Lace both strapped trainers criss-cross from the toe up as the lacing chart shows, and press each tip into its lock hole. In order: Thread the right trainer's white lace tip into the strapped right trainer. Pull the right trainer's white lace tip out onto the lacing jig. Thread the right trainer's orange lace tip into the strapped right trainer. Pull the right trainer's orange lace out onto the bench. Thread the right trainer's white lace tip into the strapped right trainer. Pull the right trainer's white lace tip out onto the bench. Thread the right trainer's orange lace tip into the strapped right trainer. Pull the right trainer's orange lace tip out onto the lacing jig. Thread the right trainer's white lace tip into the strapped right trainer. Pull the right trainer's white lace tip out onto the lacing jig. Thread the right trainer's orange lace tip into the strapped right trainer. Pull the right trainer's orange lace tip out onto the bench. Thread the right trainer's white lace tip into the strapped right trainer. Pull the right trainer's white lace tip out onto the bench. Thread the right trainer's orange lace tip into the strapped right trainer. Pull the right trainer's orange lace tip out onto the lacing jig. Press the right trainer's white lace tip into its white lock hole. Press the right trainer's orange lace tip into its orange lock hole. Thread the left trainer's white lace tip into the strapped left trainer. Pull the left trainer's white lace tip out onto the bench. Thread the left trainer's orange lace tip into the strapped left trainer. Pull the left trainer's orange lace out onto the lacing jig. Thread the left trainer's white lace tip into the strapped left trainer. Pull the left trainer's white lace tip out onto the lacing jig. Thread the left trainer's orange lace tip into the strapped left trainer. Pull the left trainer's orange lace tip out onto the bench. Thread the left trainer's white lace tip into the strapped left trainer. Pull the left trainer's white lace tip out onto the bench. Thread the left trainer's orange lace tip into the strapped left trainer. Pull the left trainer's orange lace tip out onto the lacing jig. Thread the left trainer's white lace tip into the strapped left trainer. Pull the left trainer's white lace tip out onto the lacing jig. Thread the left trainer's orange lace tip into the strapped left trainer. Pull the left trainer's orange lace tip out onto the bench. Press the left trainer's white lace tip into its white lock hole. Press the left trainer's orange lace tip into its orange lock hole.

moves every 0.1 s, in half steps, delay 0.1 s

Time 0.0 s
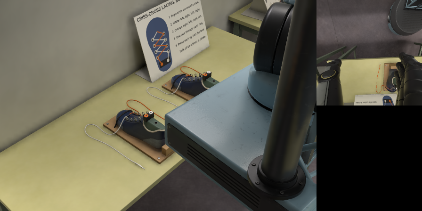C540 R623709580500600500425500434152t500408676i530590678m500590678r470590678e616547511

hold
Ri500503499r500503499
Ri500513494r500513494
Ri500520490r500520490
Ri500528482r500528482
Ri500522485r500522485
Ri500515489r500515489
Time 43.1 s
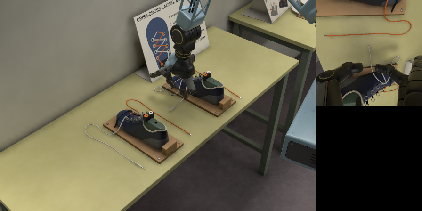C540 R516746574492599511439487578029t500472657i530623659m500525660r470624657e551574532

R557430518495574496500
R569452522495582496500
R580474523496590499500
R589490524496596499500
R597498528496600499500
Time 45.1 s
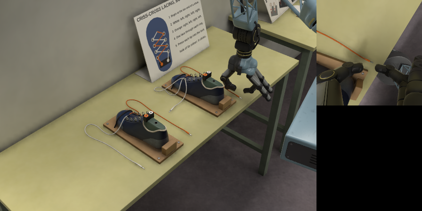C540 R581765591501600499593499463029t500473657i530622659m500525660r470624657e559590550

hold
hold
R500502500506466499500
R498506499512432497500
R501508498512424497500
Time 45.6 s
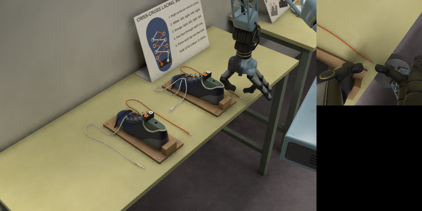C540 R580765592501600502598499479029t500473657i530622659m500525660r470624657e562589550

R500506497510432500500
R498504499509440502500
R500504500510444503500
R500506500509444504500
R498506499508444506500
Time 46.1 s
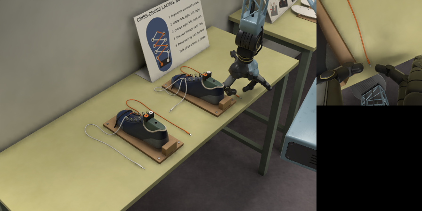C540 R581766592498599512593498536028t500473657i530622659m500525660r470624657e586584561

R497506498508444506500
R498506499508440509500
R500508500509428512500
R503510500508418513500t500499501
R502510501508410516500
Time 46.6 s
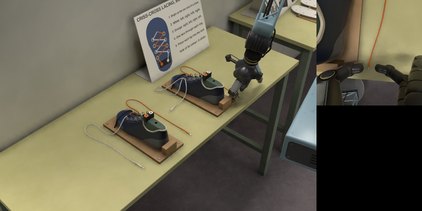C540 R580768592483598514557498582028t500474657i530622659m500525660r470624657e613587568

R500512503505406516500
R504514505502414517500
R503516502499430514500
R503520500497460510500
R501520498
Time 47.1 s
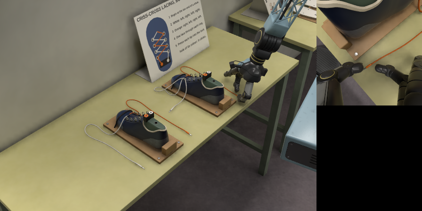C540 R580771593467594498488498599029t500473658i530622659m500525660r470624657e639597572

R500514497499498502500r500499501
Rr500498502
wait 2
Rt500501501i500502498m500498500
Rt500504501m500496500r500498502
hold
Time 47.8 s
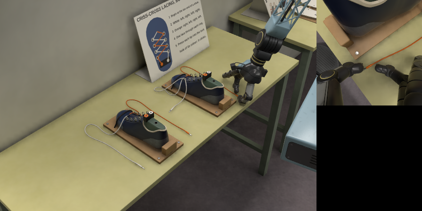C540 R580772593466594498485497599028t500474657i530622659m500524660r470626655e642600573

Rm500496500
Rt500503501m500496500r500498502
Rm500496500
Rt500502501m500496500
Rt500503501m500496500
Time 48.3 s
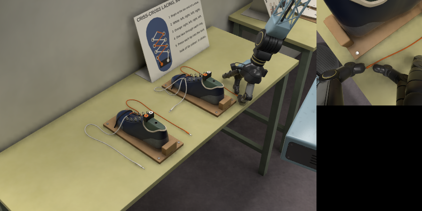C540 R580772593466594498485497599017t500478657i530621660m500518660r470627655e642600573

Rm500496500
Rt500503501m500496500
Rt500503501m500496500
Rt500503501m500496500
Rt500503501m500496500
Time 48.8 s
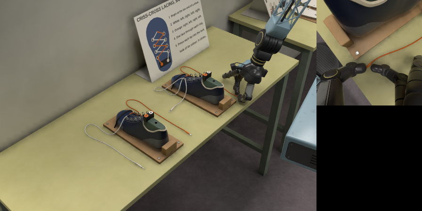C540 R580772593466594498485497599008t500481657i530621660m500513660r470627655e642600573

Rt500503501m500496500
Rt500503501m500496500
Rt500503501
Rt500503501
Rt500499501
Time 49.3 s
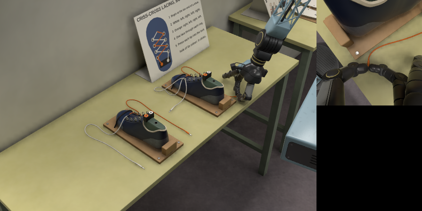C540 R580772593466594498485497599000t500485657i530621660m500508660r470626655e642600573

Rt500505498i500501499m500489494r500494505
Rt500511493i500498502m500480486r500493506
Rt500515490i500494505m500475481r500493506
Ri500492506r500493506
Rt500516490i500491506m500474481
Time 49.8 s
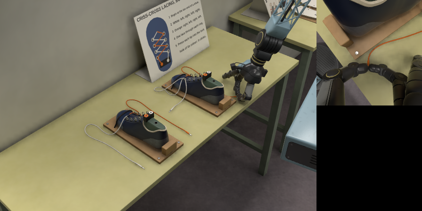C540 R580772593466594499485496599000t500486657i530619662m500507660r470625656e642600573

Ri500493505r500493506
Ri500493505
Ri500492505r500493506
Ri500495503
Ri500499500
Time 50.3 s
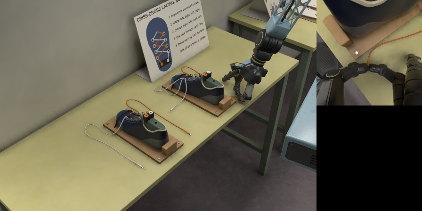C540 R580772593466594499485496599000t500486657i530607671m500507660r470625656e642600573

Ri500498501
hold
R500506497i500495502r500493506
R500494497
R501482498496502499500
R502472501496508495500i500495502r500493506
R503472502497516488500t500513492i500494503m500478485r500492506
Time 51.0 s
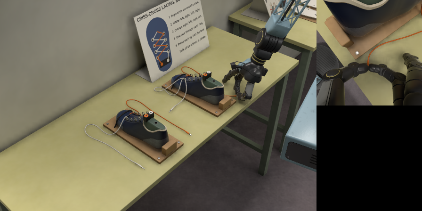C540 R580770593466594498486497599000t500486657i530599674m500507660r470620660e642598572

R504480505497524480500t500510494i500493503m500483489r500492506
R505492506495528476500t500511493i500496502m500481487r500492506
R506496509496532475500t500514491i500499500m500478484r500492505e365468484
R504498511496532472500t500515490m500476481r500492505e363476480
R506498509495532474500t500516489i500501499m500474480r500492505e364482475
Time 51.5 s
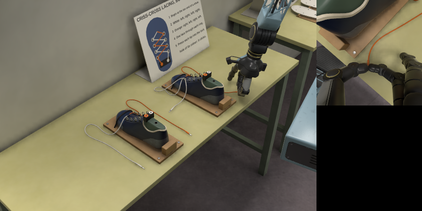C540 R582766595481598501507500600000t500486658i530593677m500507660r470610669e619588569

R506498509493532472500r500492505e368496473
R505498514492536471500t500518489i500501500m500473480e373506472
R506500515488542466500r500497502e373520472
R508504516489546464500e372534471
R506514512501538468500
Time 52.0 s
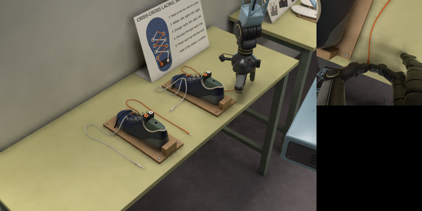C540 R584766597504600495538503592000t500486658i530594676m500507661r470600675e589588563

R502520507516524475500m500473478r500501499
R502524501522510484500
R503522500519502492500
R506514499511500496500r500499500
R503506500t500516489m500475480r500497501
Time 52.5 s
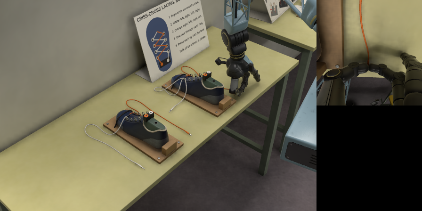C540 R585771599520598502555487582000t500486658i530594677m500507661r470600674e565595556

Rt500517488m500472478
Rr500496501
Rr500497501
Rt500514490m500477483
Rt500506497m500490495r500501500
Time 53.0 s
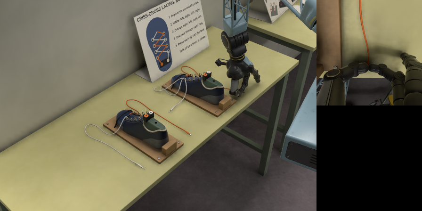C540 R585771599521598504555484582000t500486658i530594677m500507661r470595676e563596555

Rt500499500m500499500r500502499
Rm500501500
Rt500499500
Rt500498500m500502500
Rt500497500m500503500
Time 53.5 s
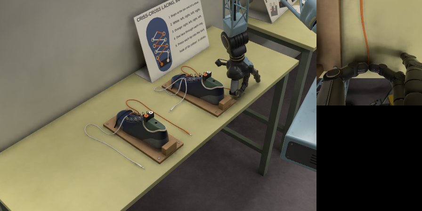C540 R585771599521598504555484582000t500485658i530594676m500508661r470597675e562596555

Rt500494500i500506497m500508500r500508496
Ri500514493m500508499r500518490
Rt500497500i500524485r500520488
Rt500500499i500518488r500518488
Ri500516488r500511491
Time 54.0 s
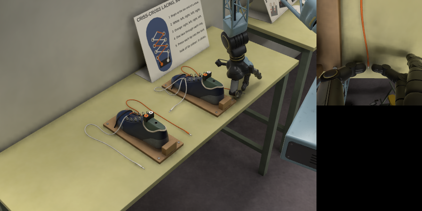C540 R585771599521598504555484582013t500480658i530611667m500516660r470614665e563596555

Rr500507494
Rt500501500i500506495r500503497
Ri500503497r500505496
R501488498499500504500i500502498
R504476498500500510500
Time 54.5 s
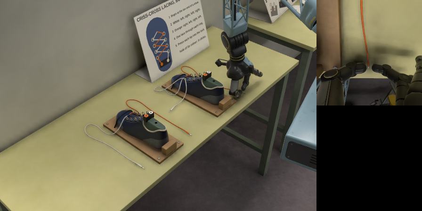C540 R585771599521598504555485582012t500481658i530623658m500517660r470622659e563596555

R511472496500502517500
R510476493498502523500i500501500
R510480493495502526500e624462535
R508482496496500522500
R504490498498500513500
